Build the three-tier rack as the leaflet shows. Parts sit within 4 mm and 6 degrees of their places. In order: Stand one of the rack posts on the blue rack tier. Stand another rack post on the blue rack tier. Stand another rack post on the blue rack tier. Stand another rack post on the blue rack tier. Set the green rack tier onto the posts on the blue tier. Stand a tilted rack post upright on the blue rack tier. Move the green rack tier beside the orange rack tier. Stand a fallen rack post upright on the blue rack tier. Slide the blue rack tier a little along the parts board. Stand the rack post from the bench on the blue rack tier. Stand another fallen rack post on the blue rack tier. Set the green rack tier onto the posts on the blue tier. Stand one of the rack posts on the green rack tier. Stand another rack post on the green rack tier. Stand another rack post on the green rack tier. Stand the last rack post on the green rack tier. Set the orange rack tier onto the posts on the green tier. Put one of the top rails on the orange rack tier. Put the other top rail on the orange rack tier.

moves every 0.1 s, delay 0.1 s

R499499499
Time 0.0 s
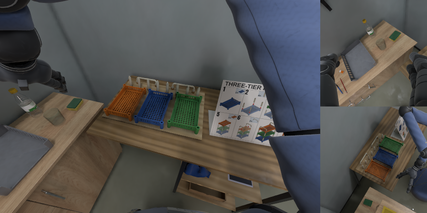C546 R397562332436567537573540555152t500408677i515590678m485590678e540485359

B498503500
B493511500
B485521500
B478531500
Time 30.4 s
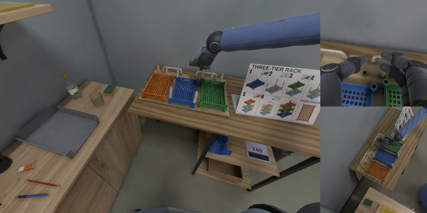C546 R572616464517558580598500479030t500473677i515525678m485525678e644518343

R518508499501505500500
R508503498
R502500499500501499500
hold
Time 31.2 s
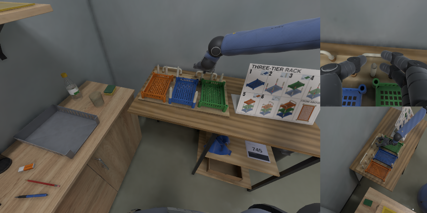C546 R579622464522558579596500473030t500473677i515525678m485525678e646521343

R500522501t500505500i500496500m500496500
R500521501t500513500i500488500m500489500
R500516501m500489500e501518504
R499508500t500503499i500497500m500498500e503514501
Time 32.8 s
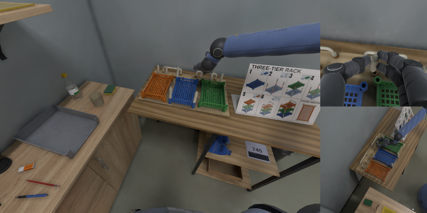C546 R576620462517558580598500479011t500483676i515516677m485517678e649524341

R483491483499489500500
R487496488499492500500
R492498493499495500500
Re503500497
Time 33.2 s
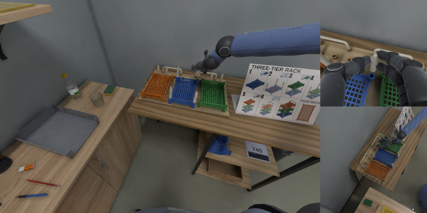C546 R570617456506559580600499494011t500483676i515516677m485517678e654522335

hold
R499498499
R499499498
R499503496498500500500
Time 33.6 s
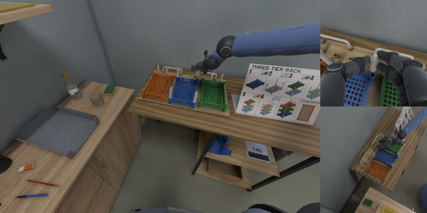C546 R570617456505560580600499494011t500483676i515516677m485517678e655522335

R499507494496500499500
R498509495
R498511498499500500500
R499512499
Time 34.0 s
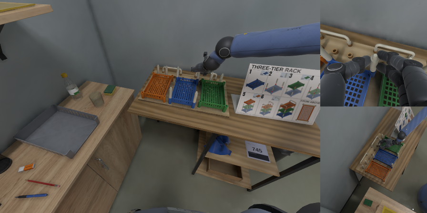C546 R570621454505562578600498495011t500483676i515516677m485517678e654522336

R500511499
R499506498
hold
hold
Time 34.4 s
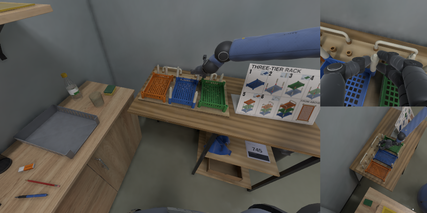C546 R570625454505563578600499494011t500483676i515516677m485517678e654525336

R499499499
hold
Rt500505498i500496499m500495498
Rt500501500i500499500m500499500
R499498499t500499500i500501500m500501500
Rt500498500i500502500m500503500
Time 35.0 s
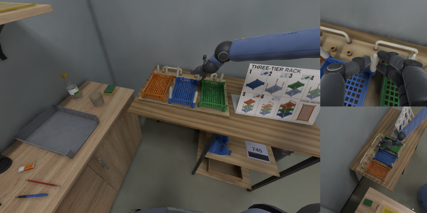C546 R570625455505563578600499495011t500483676i515516678m485517678e654525336

Rt500497500i500504500m500504500
Rt500494500i500506500m500506500
Rt500492500i500507500m500506500
Rt500494500
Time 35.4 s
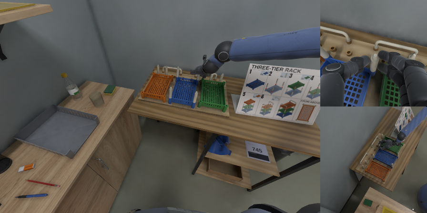C546 R570625454505563578600499495019t500479676i515520678m485521678e654525336

hold
hold
hold
hold
R499489499
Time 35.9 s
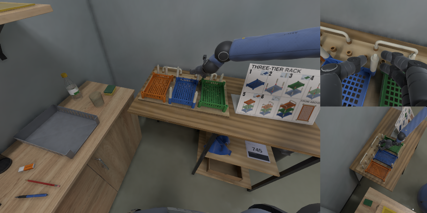C546 R570625454505563578600499495029t500473676i515525678m485525678e654525336

R500479498t500495500i500505500m500505500e500490497
R504472490498502500500t500487500i500513500m500513500
R509473480496504501500t500479500i500521500m500521500
R517479469494506501500t500475500i500526500m500525500
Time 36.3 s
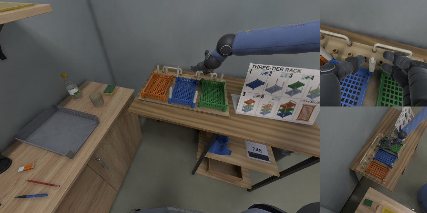C546 R571616452506564577600499493045t500465677i515533678m485533678e655520334

R523488461493508501500t500473500i500527500m500527500
R525496457492509502500t500475500i500528500m500528500e514493482
R525501457491509502500t500475500i500527500m500528500e514494482
R522503461492508501500t500473499i500522500m500522500e512498485
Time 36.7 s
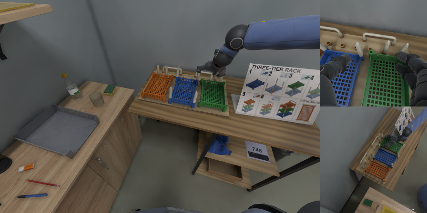C546 R581613436512571569598501482110t500433677i515566679m485566679e660516327

R519504466493507501500t500481501i500519500m500519500e511499486
R514503474494505500500t500491501i500513500m500512500e508500490
R510501481496504500500t500496500
R505501490t500496499i500502500m500502500
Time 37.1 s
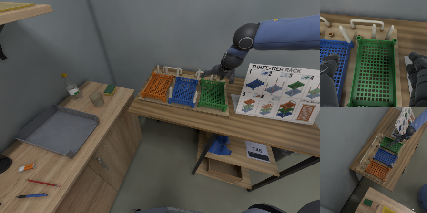C546 R589615423516577562597501475152t500411678i515590678m485590678e665514320

R501500496t500497499
hold
R498498499499500500500
hold
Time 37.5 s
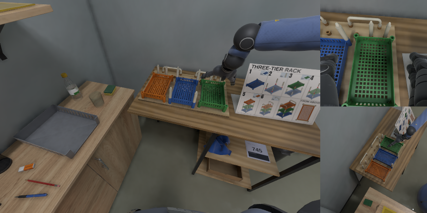C546 R590615421517578561596500473152t500408677i515591678m485591678e666515320

hold
R500507499
R500516499
R500526499
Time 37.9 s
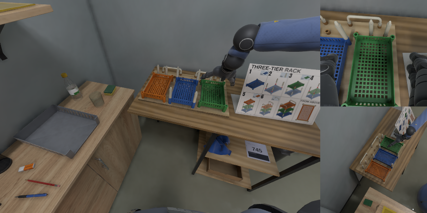C546 R590618422517578560596500473152t500408677i515591678m485591678e666515320

R499531499e500515506
R499533498
R499529499
R500527498
